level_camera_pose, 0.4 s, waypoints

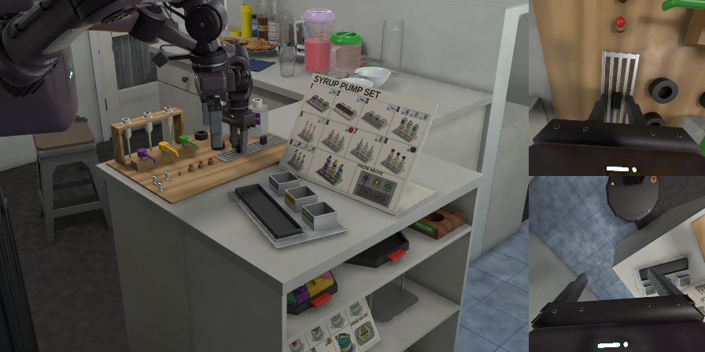R -107 434 1120, 0 100 0, -21 0 98, 110. L -89 751 1793, 0 100 0, -66 0 75, 34. Base. Camera 783, -1 43 90, 100 1 0
R473608530500600500479500598110 L478688698500600500434500575034 B500500500

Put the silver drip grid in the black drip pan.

L478688698500600500434500575000
